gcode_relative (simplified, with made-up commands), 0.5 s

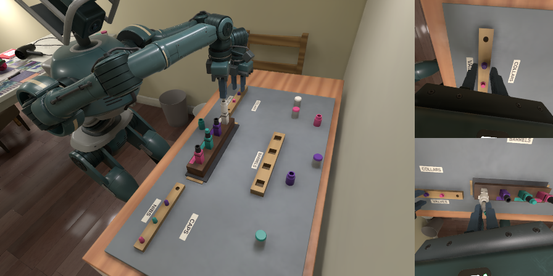R 460 103 176, 0 -1 -100, 28 -96 1, 10. L 431 318 66, 0 0 -100, 98 -18 0, 28. Base. Camera 752 -512 604, -39 63 -67, 89 43 -11

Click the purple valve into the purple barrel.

T1 G91 G1 X-0.1 Y-0.8 Z-7.4 A0.0 B0.0 C0.0 S0.0
T2 G91 G1 X1.5 Y-0.6 Z-11.9 A0.0 B0.0 C0.0 S23.3
